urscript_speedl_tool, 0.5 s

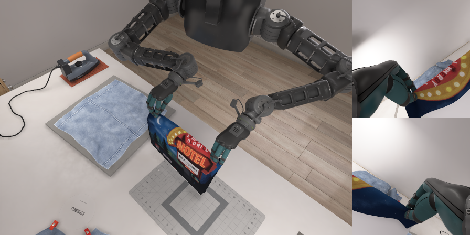R -72 682 585, -34 88 -33, -62 -47 -63, 0, tips 16 36 125, 21 51 126, 4 50 126, -13 47 122. L 137 686 395, -33 88 -33, 63 47 62, 0, tips 15 -37 124, 21 -52 125, 4 -53 125, -13 -47 122. Base. Camera 986, 1 77 64, 100 -1 0

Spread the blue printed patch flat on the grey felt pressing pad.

speedl(in_tool([-0.225, 0.073, 0.033, 0.00, 0.02, -0.03]), a=5) # right
rq_move(255) # right
set_thumb([0.000, 0.000, 0.000]) # right
set_index([0.000, 0.000, 0.000]) # right
set_middle([0.000, 0.000, 0.000]) # right
set_ring([0.000, 0.000, 0.000]) # right
speedl(in_tool([0.222, -0.066, 0.025, 0.00, -0.02, -0.04]), a=5) # left
rq_move(255) # left
set_thumb([0.000, 0.000, 0.000]) # left
set_index([0.000, 0.000, 0.000]) # left
set_middle([0.000, 0.000, 0.000]) # left
set_ring([0.000, 0.000, 0.000]) # left
set_base([0.000, 0.000, 0.000])
